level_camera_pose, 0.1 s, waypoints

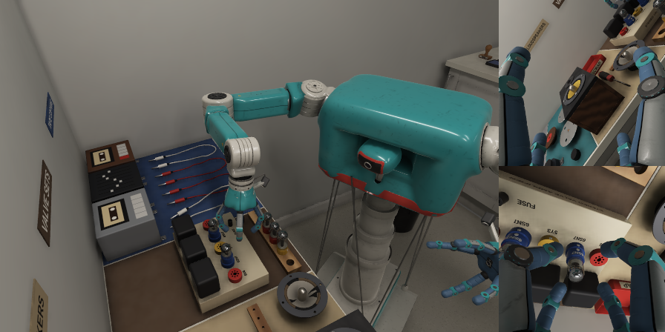R -55 630 590, -8 98 -18, 1 -18 -98, 56, tips 0 -35 123, 35 0 123, 0 35 123, -34 0 123. L 388 586 414, -99 7 -12, -11 11 99, 126, tips 0 73 123, 73 0 123, 0 -73 123, -73 0 123. Base. Camera 783, -3 59 81, 100 5 0
R486658397492598482501482402056t500500500i500500500m500500500r500500500 L597646354401507488489511599126t500500500i500500500m500500500r500500500 B500500500

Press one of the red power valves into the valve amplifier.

R500660407488596475481473406056t500501500 L597647354
